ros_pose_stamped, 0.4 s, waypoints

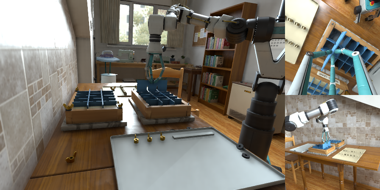R 350 -557 133, -2 -1 -100, 70 71 -2, 6, tips 0 -6 200, 9 6 199, -9 6 199. Base. Camera 1143 -177 288, -85 -47 -26, -49 87 5
pose: {position: {x: 0.3498, y: -0.5568, z: 0.1330}, orientation: {x: -0.381, y: -0.924, z: 0.007, w: 0.010}}
gripper: {position: 0.0060}
thumb: {thumb_x: 0.0000, thumb_y: -0.0064, thumb_z: 0.1997}
index: {index_x: 0.0092, index_y: 0.0062, index_z: 0.1990}
middle: {middle_x: -0.0087, middle_y: 0.0061, middle_z: 0.1992}
base: {forward: 0.0000, left: 0.0000, turn_left: 0.000}

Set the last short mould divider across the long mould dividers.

pose: {position: {x: 0.3505, y: -0.5570, z: 0.1225}, orientation: {x: -0.381, y: -0.924, z: 0.007, w: 0.009}}
gripper: {position: 0.0000}
thumb: {thumb_x: 0.0000, thumb_y: 0.0022, thumb_z: 0.1967}
index: {index_x: 0.0055, index_y: 0.0003, index_z: 0.1970}
middle: {middle_x: -0.0051, middle_y: 0.0003, middle_z: 0.1971}
base: {forward: -0.0001, left: 0.0009, turn_left: 0.001}
